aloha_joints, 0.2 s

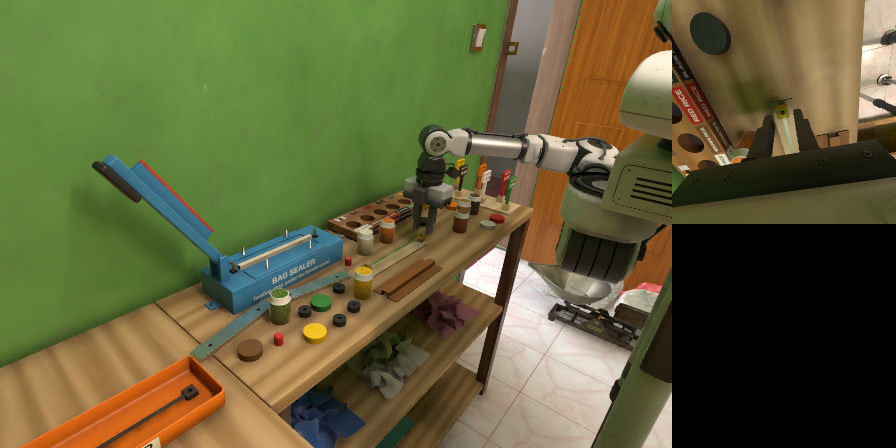R joints 78 98 -81 122 101 -94 -46, 628 -119 50, 0 -1 -100, -100 -1 0, 27. Torso joints 511. Base. Camera 149 743 495, 61 -67 -42, -73 -68 4
[1.367, 1.707, -1.416, 2.121, 1.759, -1.635, -0.808, 0.25, 0.511, 0.000, 0.000, 0.000]

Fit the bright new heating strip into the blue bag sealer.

[1.362, 1.692, -1.442, 2.116, 1.737, -1.629, -0.812, 0.25, 0.511, 0.000, 0.000, 0.000]
